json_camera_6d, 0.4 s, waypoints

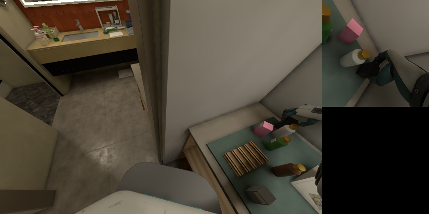R 697 73 571, 22 46 86, -63 -60 49, 39, tips 15 20 124, 24 73 126, 6 73 125, -10 40 61, -21 40 55. Base. Camera 594, -2 -62 -78
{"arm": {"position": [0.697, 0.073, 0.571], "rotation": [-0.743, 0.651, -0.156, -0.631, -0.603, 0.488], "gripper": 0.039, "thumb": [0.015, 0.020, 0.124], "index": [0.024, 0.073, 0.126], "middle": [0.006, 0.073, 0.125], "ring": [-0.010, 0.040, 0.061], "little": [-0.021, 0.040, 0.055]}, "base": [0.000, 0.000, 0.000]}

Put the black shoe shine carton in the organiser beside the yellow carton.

{"arm": {"position": [0.697, 0.062, 0.560], "rotation": [-0.735, 0.659, -0.161, -0.640, -0.597, 0.483], "gripper": 0.025, "thumb": [0.016, 0.027, 0.124], "index": [0.023, 0.068, 0.125], "middle": [0.006, 0.069, 0.124], "ring": [-0.010, 0.041, 0.058], "little": [-0.021, 0.041, 0.052]}, "base": [-0.001, 0.000, -0.001]}
